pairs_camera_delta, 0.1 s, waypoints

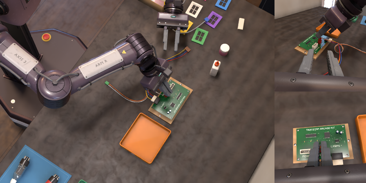R 107 1 1607, 46 59 66, -55 78 -31, 3. L 118 -156 1627, -8 99 -8, -100 -8 2, 27. Camera 1561, 1 -36 -93

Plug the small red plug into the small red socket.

R: position x=-1 y=+4 z=+13 rotation rx=+0.7 ry=-0.3 rz=+0.1 grip=+5 | L: position x=+2 y=+0 z=+0 rotation rx=+0.1 ry=+0.0 rz=+0.0
